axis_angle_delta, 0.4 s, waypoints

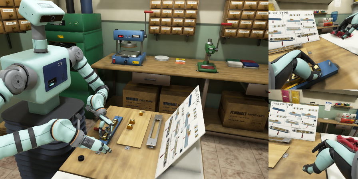R 439 -231 98, 18 59 -79, 96 -29 0, 30, tips 13 10 105, 13 69 106, 5 37 62. L 376 -82 31, 1 -64 -77, -100 -1 -1, 11, tips 14 -23 104, 13 -55 105, 6 -38 53. Base. Camera 705 -784 631, -23 89 -40, 97 25 1

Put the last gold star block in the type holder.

right position: 7.3 7.4 -1.3; rotation: -0.01 -0.14 0.99 7.3; gripper: 3.9; thumb: 0.0 -0.7 0.0; index: 0.0 0.6 0.0; middle: 0.0 0.0 -0.1
left position: 0.0 0.0 0.7; gripper: 1.6; thumb: 0.0 0.5 0.0; index: 0.0 -0.5 0.0; middle: 0.0 0.1 0.1
base: 0.0 0.0 0.0
